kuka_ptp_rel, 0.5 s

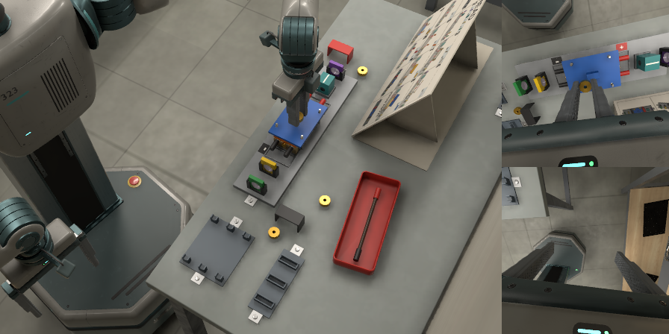R joints 96 50 -80 133 -77 98 -96, 436 -221 1024, 0 0 -100, 0 -100 0, 128. L joints 91 71 -83 121 94 -96 60, 485 394 982, 1 0 -100, -16 99 0, 23. Torso joints 677. Base. Camera 1054 -259 2198, -39 34 -86, 72 69 -5

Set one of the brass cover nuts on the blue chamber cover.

R: PTP_REL {A1 -0.08, A2 -0.02, A3 -0.04, A4 -0.17, A5 -0.08, A6 0.00, A7 -0.15}
L: PTP_REL {A1 -0.61, A2 7.29, A3 1.05, A4 3.04, A5 0.45, A6 -0.38, A7 56.02}
L: GRIP(13.4)
